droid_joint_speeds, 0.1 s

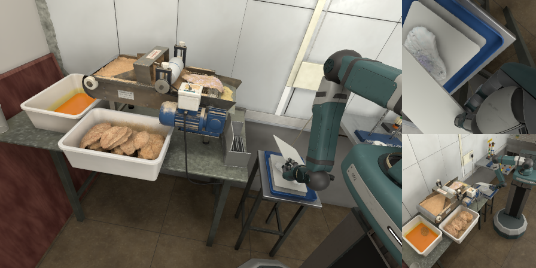R joints 87 86 123 -84 -158, 57 -404 841, -17 -99 -1, 30 -4 -95, 0, tips 17 43 124, 17 55 125, 6 45 63. Torso joints 815. Base. Camera 517 288 1465, -7 -80 -60, -99 -1 12

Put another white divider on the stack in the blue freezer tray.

[0.25, 0.22, -0.31, 0.60, -0.68, 1.00, 0.000, 0.000, 0.000, 0.000, 0.000, 0.000, 0.000, 0.000, 0.000, 0.000, 0.000, 0.000, 0.00]
